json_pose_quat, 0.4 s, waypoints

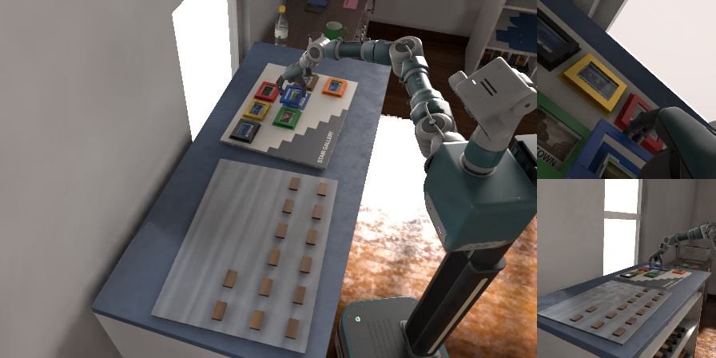R 336 -751 71, -11 0 -99, 90 -42 -10, 71, tips 15 5 124, 23 91 125, 6 91 125, -10 42 56, -22 42 51. Base. Camera 602 616 1144, -8 -65 -75, -99 11 1
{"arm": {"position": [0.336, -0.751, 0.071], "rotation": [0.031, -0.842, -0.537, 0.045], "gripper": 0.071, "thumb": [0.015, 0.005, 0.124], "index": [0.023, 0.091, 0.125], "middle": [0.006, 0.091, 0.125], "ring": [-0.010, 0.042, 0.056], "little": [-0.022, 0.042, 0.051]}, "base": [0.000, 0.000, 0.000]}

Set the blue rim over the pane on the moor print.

{"arm": {"position": [0.315, -0.779, 0.050], "rotation": [0.032, -0.846, -0.530, 0.044], "gripper": 0.056, "thumb": [0.016, 0.028, 0.123], "index": [0.023, 0.079, 0.125], "middle": [0.006, 0.079, 0.124], "ring": [-0.011, 0.042, 0.057]}}
